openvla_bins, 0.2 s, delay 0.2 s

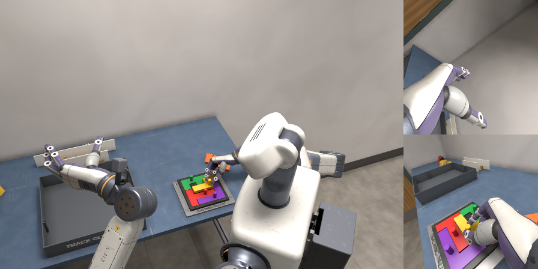R 37 192 1551, -44 90 -4, -85 -40 34, 2, tips 15 36 125, 15 60 126, 6 44 66, -10 41 59, -22 41 53. L -300 24 859, -32 -67 66, 94 -20 26, 96, tips 15 12 123, 21 -106 124, 4 -106 125, -13 -107 122, -28 -104 102. Camera 1220, 3 -76 -65

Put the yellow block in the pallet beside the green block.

128 131 130 128 128 128 0 128 128 128 128 128 128 128 128 128 128 128 128 128 128 128 128 128 128 128 128 128 255 128 128 128 128 128 128 128 128 128 128 128 128 128 128 128
